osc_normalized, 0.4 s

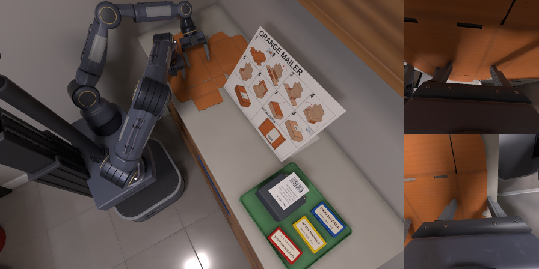R 444 85 14, 4 -1 -100, -99 16 -4, 72. L 587 112 18, -10 -62 -78, 99 -16 0, 90. Base. Camera 240 -570 865, 17 37 -91, 84 -53 -6

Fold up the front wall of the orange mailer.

[0.015, -0.003, 0.023, 0.000, 0.000, 0.000, -0.27, 0.000, 0.000, 0.000, 0.000, 0.000, 0.000, -0.64, 0.000, 0.000, 0.000]
